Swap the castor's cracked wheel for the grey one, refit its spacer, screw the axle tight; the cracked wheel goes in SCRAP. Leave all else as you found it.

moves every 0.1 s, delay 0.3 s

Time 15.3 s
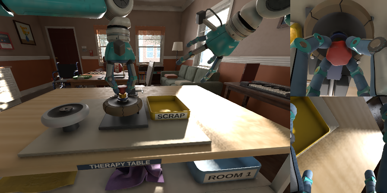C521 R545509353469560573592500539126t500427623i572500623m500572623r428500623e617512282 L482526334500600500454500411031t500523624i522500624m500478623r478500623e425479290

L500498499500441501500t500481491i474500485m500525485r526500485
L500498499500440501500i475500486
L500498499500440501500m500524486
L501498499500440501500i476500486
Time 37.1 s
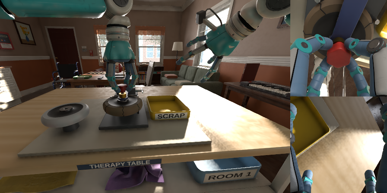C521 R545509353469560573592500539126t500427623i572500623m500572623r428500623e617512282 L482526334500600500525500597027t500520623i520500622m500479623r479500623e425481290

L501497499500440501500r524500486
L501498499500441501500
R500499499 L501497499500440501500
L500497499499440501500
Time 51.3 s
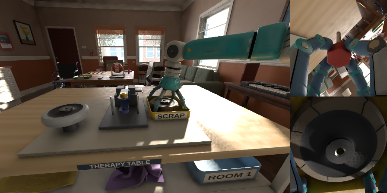C521 R523553362489599509565500576126t500422620i586500615m500568625r414500615e579495304 L388497313473567569404484477027t500520623i520500623m500479622r479500622e357457221

R487456484505500507500 Li479503489m499521489r522503488
R479457475509500511500m500501499 Li479503489m499521489r522503488
R475460470511500513500 Li479503489m499521489r522503488
R473461469511500514500 Li479503489m499521489r522503488
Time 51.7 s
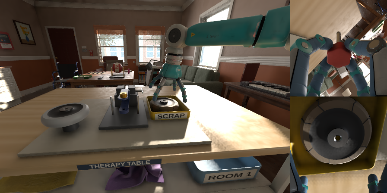C521 R524536359487599511564500577126t500418618i583500617m500581619r417500617e585485304 L391493310472567568404484476027t500520623i520500623m500479622r479500622e361453216

R471463468511500514500e511500497 Li479503489m499521489r522503488
R468466468510500513500 Li479503489m499521489r522503488
R463473469509500512500 Li479503489m499521489r522503488
R458479470509499511500 Li479503489m499521489r522503488
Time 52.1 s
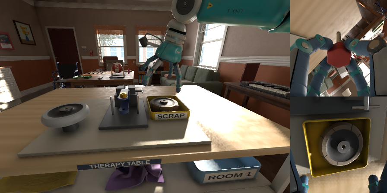C521 R511522350471592525565500576126t500418618i582500617m500581618r418500617e590485304 L388497313473567569404484477027t500520623i520500623m500479622r479500622e357457221

R454488472508499510500 Li479503489m499521489r522503488
R451495474506499508500 Li479503489m499521489r522503488
R450500475505499507500 Li479503489m499521489r522503488
R450504476505499507500 Li479503489m499521489r522503488
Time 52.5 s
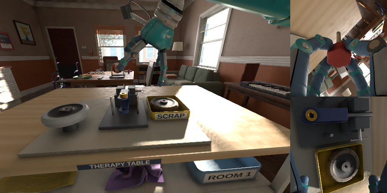C521 R495510338455581538565500576126t500418618i582500617m500582618r418500617e588485304 L387497313473567569404484477027t500520623i520500623m500479622r479500622e357457221

R451510477505500506500 Li479503489m498521489r522503488
R454517479504500505500 Li479503489m498521489r522503488
R460528484503499504500 Li479503489m498521489r522503488
R467539488503499503500 Li479503489m498521489r522503488
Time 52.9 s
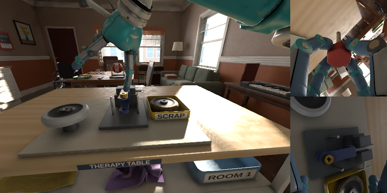C521 R473510327446572544564501577126t500418618i582500617m500582618r418500617e573488306 L388497313473567569404484477027t500520623i520500623m500479622r479500622e357457221

R476546493 Li479503489m498521489r522503488
R482546496 Li479503489m498521489r522503488
R488537497 Li479503489m498521489r522503488
R493526498 Li479503489m498521489r522503488
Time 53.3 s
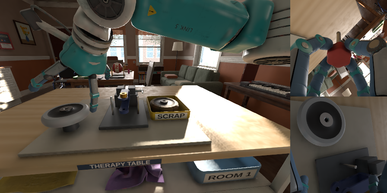C521 R456522321442566547563500577126t500418618i582500617m500582618r418500617e558496304 L388497314473567569404484477027t500520623i520500623m500479622r479500622e357457221

R497513499 Li479503489m498521489r522503488
Li479503489m498521489r522503488
R500499499 Li479503489m498521489r522503488
Li479503489m498521489r522503488
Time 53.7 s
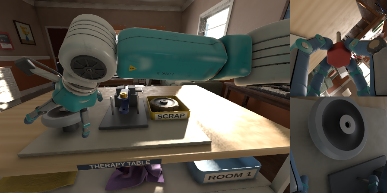C521 R450539320442566548563500577126t500418618i582500617m500582618r418500617e553505300 L388497313473567569404484477027t500520623i520500623m500479622r479500622e357457221

Rr506500504 Li479503489m498521489r522503488
Rr514500506 Li479503489m498521489r522503488
Rr516500507 Li479503489m498521489r522503488
Li479503489m498521489r522503488
Rr509500502 Li479503489m498521489r522503488
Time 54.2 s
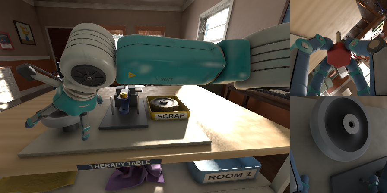C521 R449540320442566548563500577126t500418618i582500617m500582618r420500619e553506300 L388497313473567569404484477027t500520623i520500623m500479622r479500622e357457221

Rr506500501 Li479503489m498521489r522503488
Rr505500500 Li479503489m498521489r522503488
Rr505500500 Li479503489m498521489r522503488
Rr505500500 Li479503489m498521489r522503488
Rr505500500 Li479503489m498521489r522503488
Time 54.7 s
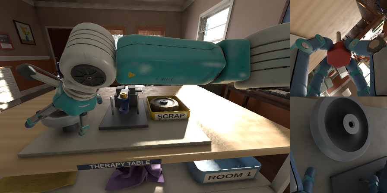C521 R449540320442566548563500577126t500418618i582500617m500582618r438500625e553506300 L388497313473567569404484477027t500520623i520500623m500479622r479500622e357457221

Rr505500500 Li479503489m498521489r522503488
Rr505500499 Li479503489m498521489r522503488
Rr505500499 Li479503489m498521489r522503488
R499499500r504500499 Li479503489m498521489r522503488
R496504503r503500499 Li479503489m498521489r522503488
R492508506 Li479503489m498521489r522503488
R489511508 Li479503489m498521489r522503488
R487511509 Li479503489m498521489r522503488
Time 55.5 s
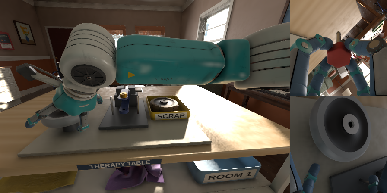C521 R449540320442566548563500577126t500418618i582500617m500582618r449500624e553506300 L388497313473567569404484477027t500520623i520500623m500479622r479500622e357457221

R487508509 Li479504489m498521489r522503488
R488504509 Li479504489m498521489r522503488
R488501509 Li479504489m498521489r522503488
R489500508 Li479504489m498521489r522503488
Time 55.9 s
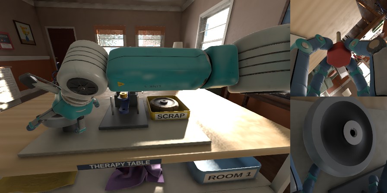C521 R444545324442566548563500577126t500418618i582500617m500582618r450500623e548507298 L388497313473567569404484477027t500520623i520500623m500479622r479500622e357457221

R494499504 Li479504489m498521489r522503488
Li479504489m498521489r522503488
Li479504489m498521489r522503488
Li479504489m498521489r522503488
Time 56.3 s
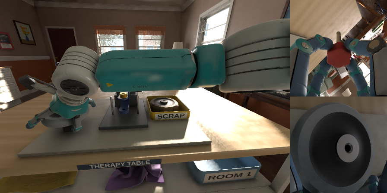C521 R439546328442566548563500577126t500418618i582500617m500582618r450500623e543507297 L388497313473567569404484477027t500520623i520500623m500479622r479500622e357457221

R500499500t500504503m500494504 Li479504489m498521489r522503488
Rt500510504m500488505 Li479504489m498521489r522503488
Rt500516507m500484507 Li479504489m498521489r522503488
Rm500484506 Li479504489m498521489r522503488
Rt500511503m500483504 Li479504489m498521489r522503488
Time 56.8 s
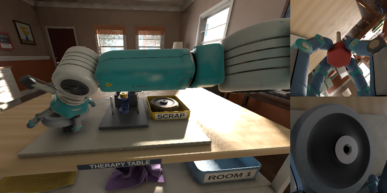C521 R439546328442566548563500577126t500420619i582500617m500580619r450500623e543506297 L388497313473567569404484477027t500520623i520500623m500479622r479500622e357457221

Rt500508502m500483504 Li479504489m498521489r522503487
Rt500509502m500483504 Li479504489m498521489r523503487
Rt500513502m500483503 Li479504489m498521489r522504488
Rt500515503 Li479504489m498521489r522504488
Rt500519503 Li479504489m498521489r522504488
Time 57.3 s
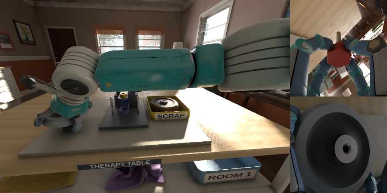C521 R439546328442566548563500577122t500432624i582500617m500567624r450500623e543506297 L388497314473567569404484477027t500520623i520500623m500479622r479500622e357457221

Rt500523504 Li479504489m498521489r522504488
Li479504489m498521489r522504488
Li479504489m498521489r522504488
R500497500 Li479504489m498521489r522504488
R501489500 Li479504489m498521489r522504488
R502481499500501500500 Li479504489m498521489r522504488
